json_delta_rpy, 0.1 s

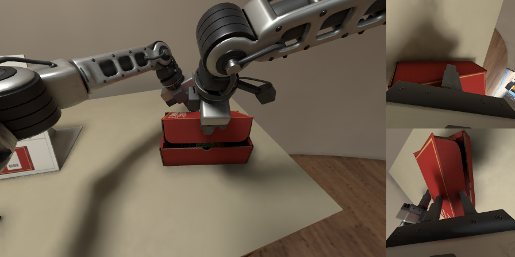R 404 -98 141, 41 -6 -91, -90 12 -41, 42. L 544 -95 69, -6 -49 -87, -12 -86 49, 0. Base. Head -10 42. Camera 122 -14 377, 73 -13 -67, -17 -99 0

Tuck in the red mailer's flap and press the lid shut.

{"right": {"position": {"x": -3.1, "y": 0.6, "z": -6.3}, "rotation": {"roll": -0.5, "pitch": -2.5, "yaw": 0.0}, "grip": 0.38}}
